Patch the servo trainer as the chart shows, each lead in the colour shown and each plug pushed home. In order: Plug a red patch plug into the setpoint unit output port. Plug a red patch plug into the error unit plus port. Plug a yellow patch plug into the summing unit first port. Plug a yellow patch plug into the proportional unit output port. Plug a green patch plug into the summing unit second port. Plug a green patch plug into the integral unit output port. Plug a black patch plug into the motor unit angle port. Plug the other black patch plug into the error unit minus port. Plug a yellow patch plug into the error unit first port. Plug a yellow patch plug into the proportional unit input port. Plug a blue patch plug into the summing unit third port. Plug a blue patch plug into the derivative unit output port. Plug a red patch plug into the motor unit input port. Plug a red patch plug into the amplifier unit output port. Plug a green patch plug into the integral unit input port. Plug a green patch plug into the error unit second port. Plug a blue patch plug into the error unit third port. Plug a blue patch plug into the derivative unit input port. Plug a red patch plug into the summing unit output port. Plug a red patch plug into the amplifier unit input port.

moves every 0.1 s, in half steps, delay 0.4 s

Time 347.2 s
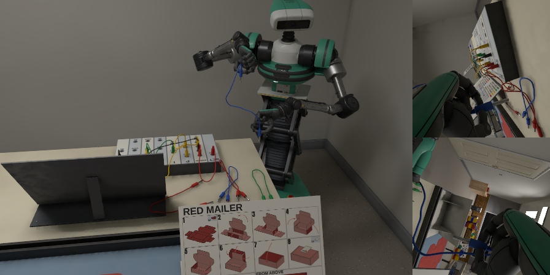C529 R536630623447543427581500441002t518534606i518557607m506545563r490543556l478542551e497644727 L562692607460545420590499455001t518466606i519444608m506456565r490459558l479460553e677683662

R503596497500480500500 L544442489t502488494r499499499l500499499
R505592494500480500500 L528434494500502500500
R505576494501484499500 L511442500
R504554496501490499500e500508506 L501456501500502500500
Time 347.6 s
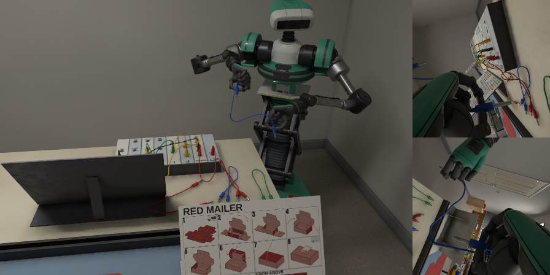C529 R534650623460544419590500456002t518534607i519557608m506545563r490543556l478542551e493653739 L576684603459544420589500455002t517466607i522444608m506455563r490458556l478459551e690677662

R503528500e499500504 L499476501
R501508501
R501500501
hold
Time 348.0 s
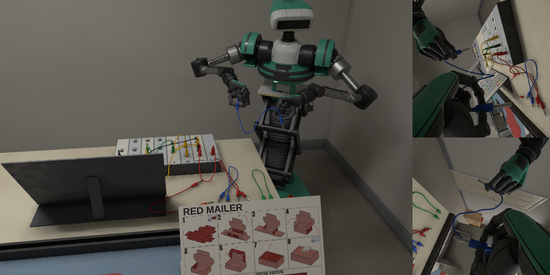C529 R535668622471544415595500468002t518534607i519557607m506545563r490543556l478542551e493659744 L581672602458544420588500453001t516466607i523444608m506455563r489457556l478458551e696670661

hold
hold
hold
hold
B499496501
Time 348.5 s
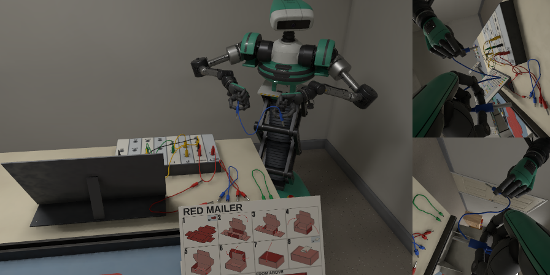C529 R536670622472544415595500469002t518534607i519557607m506545563r490543556l478542551e493659745 L581670602458544421588500453001t516466607i523444608m506455563r489457556l478458551e695669660

B498490504
B497483507
L493498504500500500500 B496476509
B494468511
B493462513
B492457515
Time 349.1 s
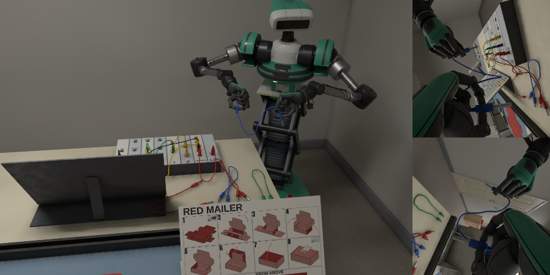C529 R535670622472544415595500469002t518534607i519557607m506545563r490543556l478542551e491659745 L581670603458544420589500454001t516466607i523444608m506455563r489457556l478458551e694669662

B491453517
B490449519
B490446520
L499498501 B490444520
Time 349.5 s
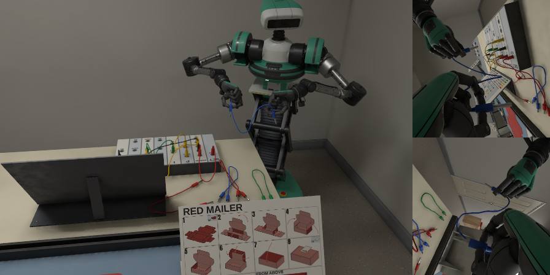C529 R527670628475544414596500473002t518534607i519557607m506545563r490543556l478542551e481659748 L573670610461544419590500457001t516466607i523444608m506455563r489457556l478458551e686669671

B490443521
B490443521
B490444520
B491447519
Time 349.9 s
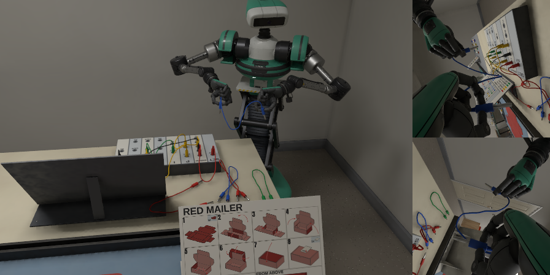C529 R515670635480544413598500478002t518534607i519557607m506545563r490543556l478542551e463659753 L562670620466544417592500462001t516466607i523444608m506455563r489457556l478458551e672669687

B491450518
B492454516
B492459515
B493465513
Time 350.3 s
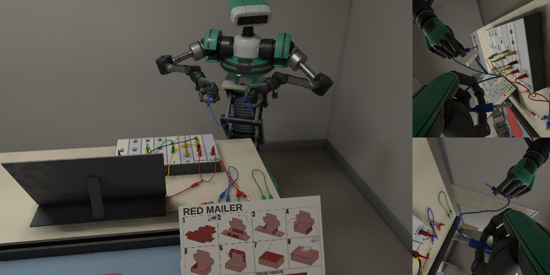C529 R501670642486544411599500484002t518534607i519557607m506545563r490543556l478542551e442659756 L549670630471544415595500468001t516466607i523444608m506455563r489457556l478458551e655669703

B494471511
B496478508
B497485505
B499493502
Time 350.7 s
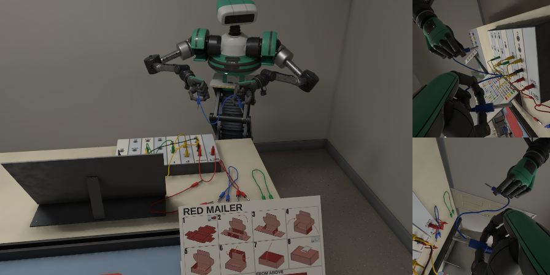C529 R490670647490544411599500489002t518534607i519557607m506545563r490543556l478542551e425659758 L538670637475544414596500472001t516466607i523444608m506455563r489457556l478458551e640669716

B501495502
B502491504
B504482506
B507474509
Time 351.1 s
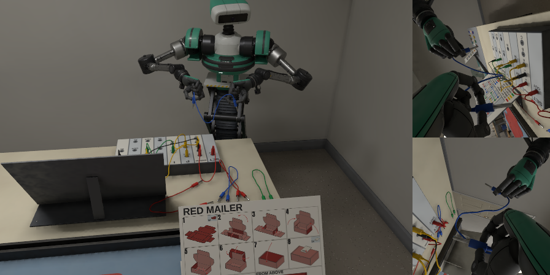C529 R485670649492544411600500491002t518534607i519557607m506545563r490543556l478542551e417659759 L533670641477544413597500474001t516466607i523444608m506455563r489457556l478458551e633669722

R490500502499500499500 B509465512
R493502499 B511458515
B513451518
B514446521
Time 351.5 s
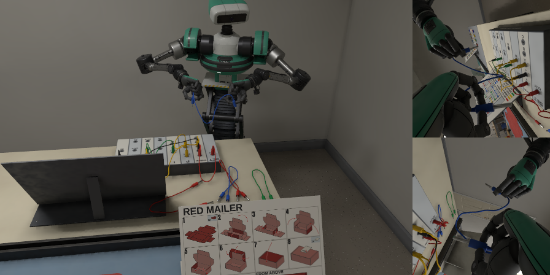C529 R483670648493544411600501492002t518534607i519557607m506545563r490543556l478542551e413659758 L532670640478544413597500475001t516466607i523444608m506455563r489457556l478458551e629669723

Rt501506497i500496498 B515441522
B517436523
B518433524
B518431525
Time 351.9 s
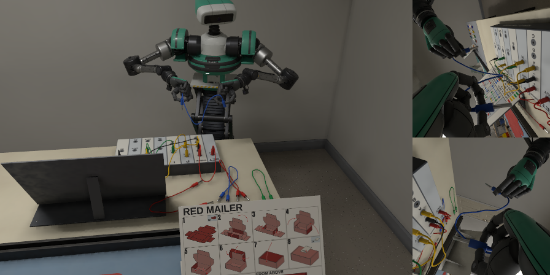C529 R470670644497544410600500497002t518534607i519557607m506545563r490543556l478542551e396659751 L519670638482544412598500480001t516466607i523444608m506455563r489457556l478458551e614669726

B518431526
B518431526
B518433524
B517435523
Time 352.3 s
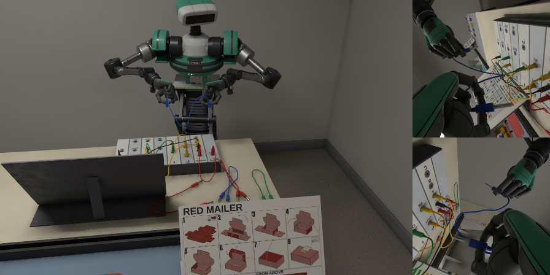C529 R452670637503544410600500504002t518534606i518558607m506545563r490543556l478542551e372659739 L501670635488544411599500487001t516466607i523444608m506455563r489457556l478458551e591669729

B516439522
B515444521
Lt503488493i498512493r500499500 B513450519
B511456516
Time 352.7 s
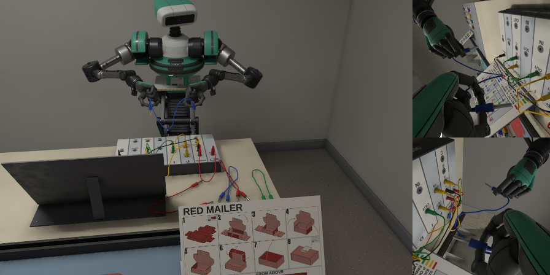C529 R433670629510544411599500511002t518534606i518558607m506545563r490543556l478542551e346659724 L483670630495544410600500494001t516466607i523444608m506455563r489457556l478458551e565669730

B509463513
B507471510
B505480507
B503489504
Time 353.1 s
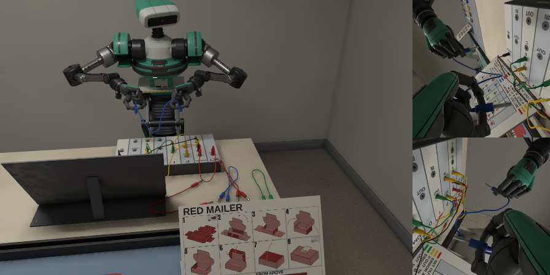C529 R419670620515544411599500517002t518534606i518558607m506545563r490543556l478542551e326659710 L468670625500544410600500500001t517466607i522444608m506455563r490457556l478458551e544669730

hold
hold
hold
hold
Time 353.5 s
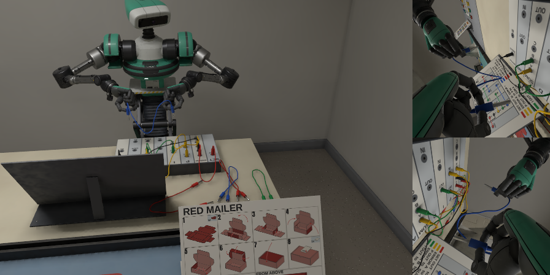C529 R412670616518544412598500520002t518534606i518558607m506545563r490543556l478542551e316659703 L461670622503544410600500503002t517466607i521444608m506455563r490457556l478458551e533669729

hold
hold
hold
hold
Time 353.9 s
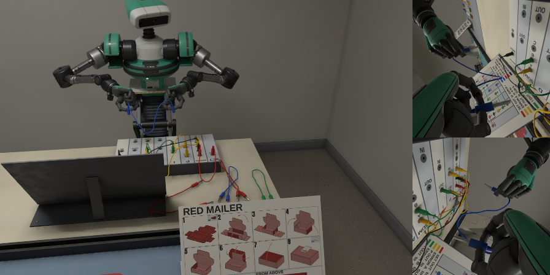C529 R413670616518544412598500520002t518534606i518558607m506545563r490543556l478542551e315659702 L462670622503544410600500503002t517466607i521444608m506455563r490457556l478458551e532669729

R493506496503498500500 L487506496499498501500
R484516491507498501500 L471516492497498503500
R477526487511496503500 L454532487494496503500
R474536484513494504500 L449544484493494504500
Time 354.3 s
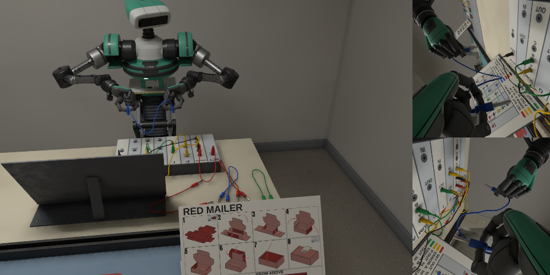C529 R413670616518544412598500520002t518534606i518558607m506545563r490543556l478542551e315659702 L462670622503544410600500503002t517466607i521444608m506455563r490457556l478458551e532669729

R477542484513494504500 L453556486492494506500
R480546486514494502500 L461562488490496505500
R484548491516494504500 L469568492490496505500
R487548490514496505500 L476572494492494506500
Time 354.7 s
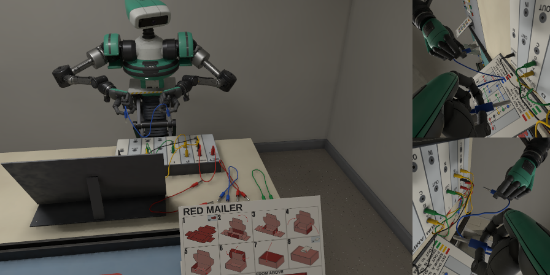C529 R409676614520550416597500523002t518534606i518558607m506545563r490543556l478542551e314658702 L454676619504541409600503506002t517466607i521444608m506455563r490457556l478458551e527675726

R491550492513496504500 L484574496493494504500
R494550495511496503500 L490574499494496503500
R496542499510496501500 L494560500494498503500t501488493
R497528500507498501500 L497544500
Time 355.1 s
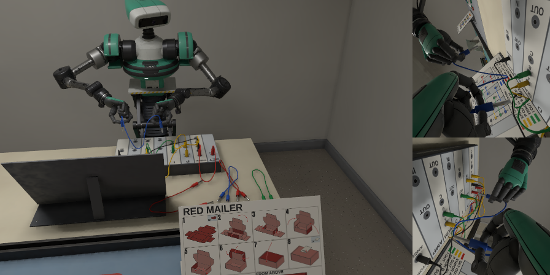C529 R405685612521558422596500526002t518534606i518558607m506545563r490543556l478542551e315660702 L447688617506536407599506509002t517466607i521444608m506455563r490457556l478458551e521683727

R500514500 L499522501499498501500
R500504500501500501500
L500500500
hold
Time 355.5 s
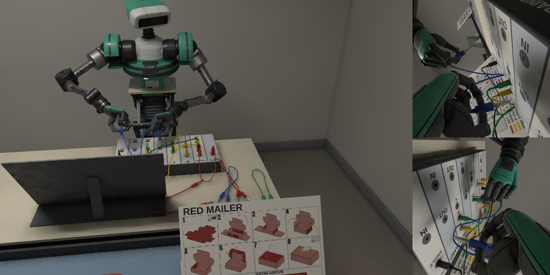C529 R404695611522565427596500529002t518534606i518558607m506545563r490543556l478542551e318663701 L445702616507532406599509511001t517466607i521444608m506455563r490457556l478458551e515691731

R500500500 L500500500
L499506499
L494512497503502500500
L496514499
L500510500
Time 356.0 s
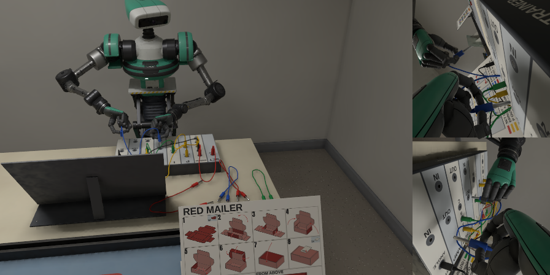C529 R404696611522566428596500529002t518534606i518558607m506545563r490543556l478542551e319663701 L445704616508532406599510512001t516466607i521444608m506455563r490457556l478458551e514692732

L500512500
L500512500
hold
hold
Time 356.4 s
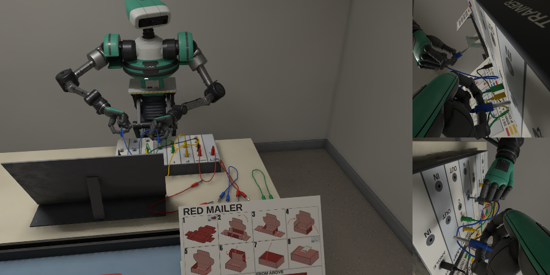C529 R404696611522566428596500529002t518534606i518558607m506545563r490543556l478542551e319663701 L445707616507534406599510511001t516466607i521444608m506455563r490457556l478458551e513692732

hold
L503502500514500502500t502484490i501516490
L503506500526500502500t502483489i501517489
L504508498523500502500
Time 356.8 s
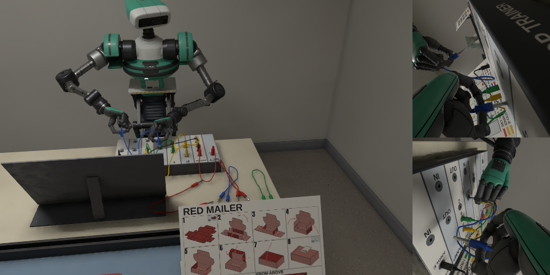C529 R404696611522566428596500529002t518534606i518558607m506545563r490543556l478542551e319663701 L445708616507533406599510511001t516466607i521444608m506455563r490457556l478458551e513692732

L504512501514502502500i503518488
L504514501
L503518503
L501520501
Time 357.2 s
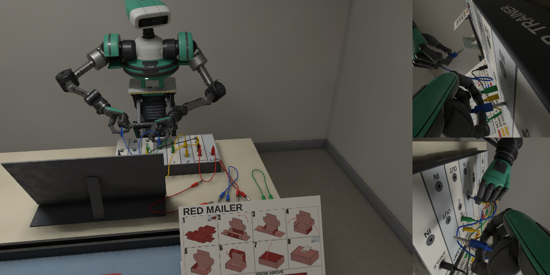C529 R404696611522566428596500529002t518534606i518558607m506545563r490543556l478542551e319663701 L445710616507544410599509512001t515466607i519444608m506455563r490457556l478458551e515689728

L500520500
L500522503
L501528501
L500530500
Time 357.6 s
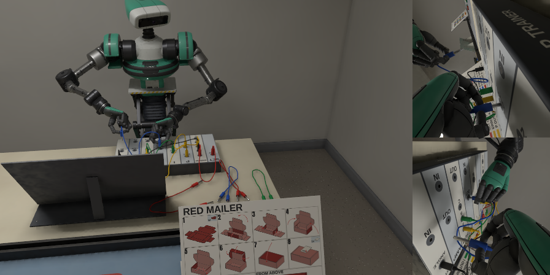C529 R404696611522566428596500529002t518534606i518558607m506545563r490543556l478542551e319663701 L445712616505547412599510512001t515466606i519444608m506455563r490457556l478458551e516688728

L500530500
L501526501
L500526500
L500524500t505482490
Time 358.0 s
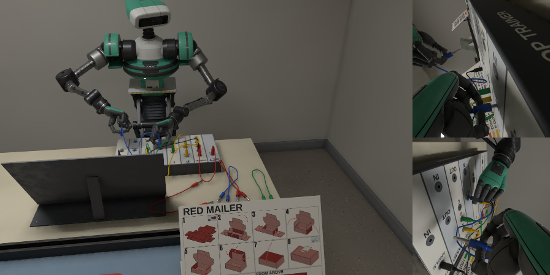C529 R404696611522566428596500529002t518534606i518558607m506545563r490543556l478542551e319663701 L445713616505546412599511511001t514466606i518444608m506455563r490457556l478458551e516688728

hold
L500524500
hold
L501516501
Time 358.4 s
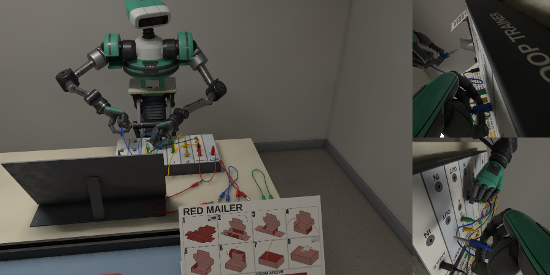C529 R404696611522566428596500529002t518534606i518558607m506545563r490543556l478542551e319663701 L446715616505546412599511511001t514466606i519444608m506455563r490457556l478458551e515688728

L501508501
L500506500
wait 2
Lt505484492i504516490r500500501l500500501
Lt504493496i501505495m500501504r500501502l501502504
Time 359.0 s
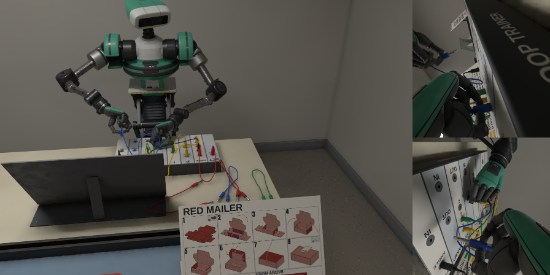C529 R404696611522566428596500529002t518534606i518558607m506545563r490543556l478542551e319663701 L445715616505547412599511511001t514466606i519444608m506455563r490457556l478458551e516688728

Lt503503500i500493499m500501509r500501505l501502506
Lt502506499i499489500m500500507r500502505l501502506
Lt502509501i499489501m500500503
Li499494500m500500504r500500502l501501503
Lt500502501r500500502l500500503
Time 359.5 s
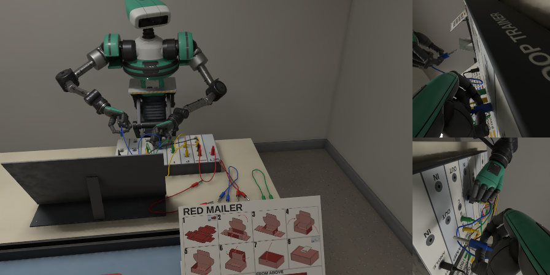C529 R404696611522566428596500529002t518534606i518558607m506545563r490543556l478542551e319663701 L446715616505547412599510512001t515466607i518444608m506456564r490457557l478459552e515688728

Lm500500502r500500502
Li500501500m500500502r500500502l500500501
Lr500500502
L499498504t500500499
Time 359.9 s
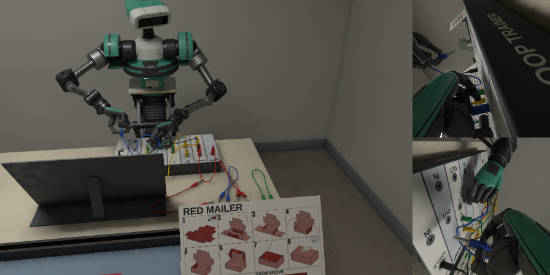C529 R404696611522566428596500529002t518534606i518558607m506545563r490543556l478542551e319663701 L445716616505548412599510512015t517474607i517432608m506457572r490459562l479461558e515689728

L499494513r500501501e498512514
L498490523e499514521
L497484533
R507496501 L500472533501500499500
R520494502497502500500 L504458525506504497500
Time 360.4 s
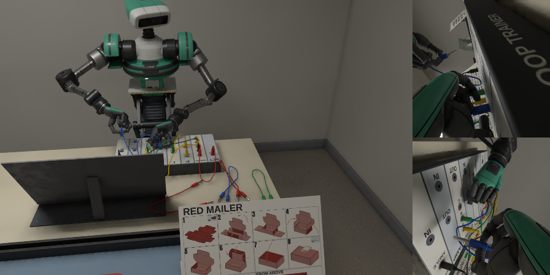C529 R404696611522566428596500529002t518534606i518558607m506545563r490543556l478542551e319663701 L445716617506547412599510512014t517474607i517433607m506457574r490459565l478461560e515689729

R535490503496504499500 L513442512510508495500m500500499
R551488504493504499500e514494485 L531432499514512494500
R561486505490506499500 L551436490517514494500
R565490507489508497500 L569448485517514494500
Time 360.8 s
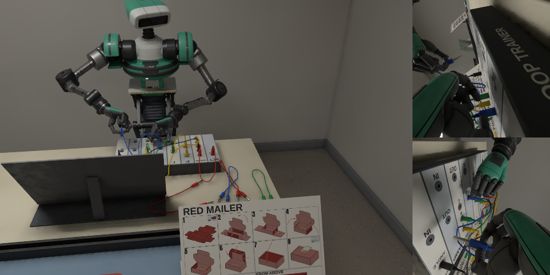C529 R405696611522566428596500529002t518534606i518558607m506545563r490543556l478542551e319663700 L445713623506548412599510512014t517474606i517433607m506457575r490460566l478461560e516691733

R565502507487510496500i501494497 L579466484517512494500
R562512507487510496500 L586480482515512495500
R554526507484510496500 L577494482513510495500
R544540506483512495500t500507497 L560498486508506497500
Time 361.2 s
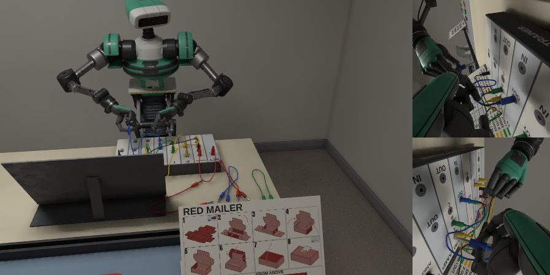C529 R414694611520562424597501526002t518534606i518558607m506545563r490543556l478542551e322663697 L451700624501555417600505505014t517474606i517433607m506457574r490460566l478461560e526679729

R528546505484510496500t501508496i502493496 L538500492506504500500
R514542502489508497500t501509496i502491496 L517500497
R504526501493506499500t501508496i501492496
R501512501t500507497i500493497
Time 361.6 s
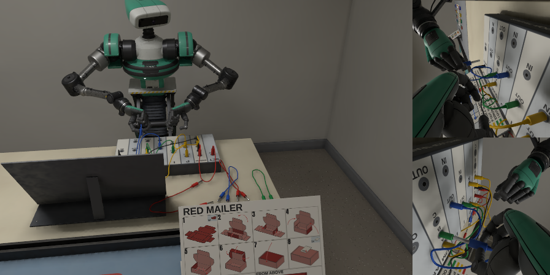C529 R427696613516554417598500519002t518534606i518557607m506545563r490543556l478542551e329668695 L468696620497564423600501497014t517474606i517433607m506457574r490460566l478461560e532669728

Rt500505498i500495498
hold
hold
R499508501501500496500
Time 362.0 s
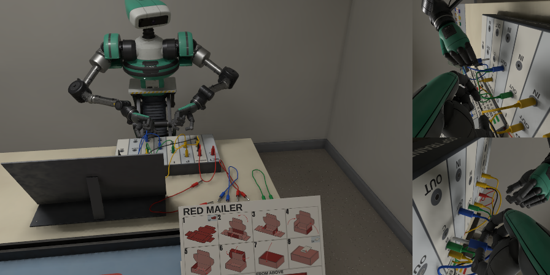C529 R431704613512546412599499513002t518534606i519557608m506545563r490543556l478542551e333678699 L473696619495566425600501495014t517474606i517433607m506457574r490460566l478461560e532669728

R499516501503500491500
R499516501
R500512500
R501510501
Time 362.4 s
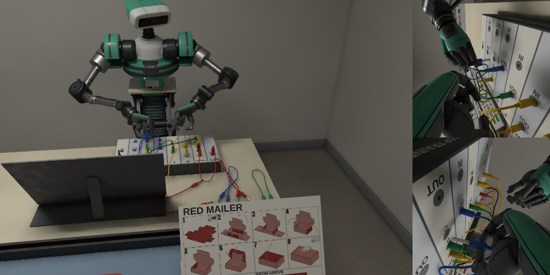C529 R431704613512546412599499513002t517534606i518557608m506545563r490543556l478542551e334679699 L473696619496566425600501495014t517474606i517433607m506457574r490460566l478461560e532669728

R501512501
R500508500
hold
hold
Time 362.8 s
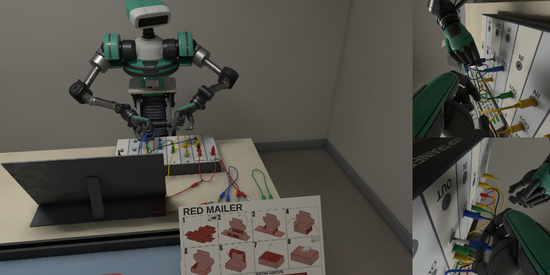C529 R431707613513547413599496513002t517534606i518557608m506545563r490543556l478542551e334680700 L472696619496566425600501495014t517474606i517433607m506457574r490460566l478461560e532669728

R500504500t501506497i501494496
R500508500t501508496i501492495
R500510500i502492496
R500510500
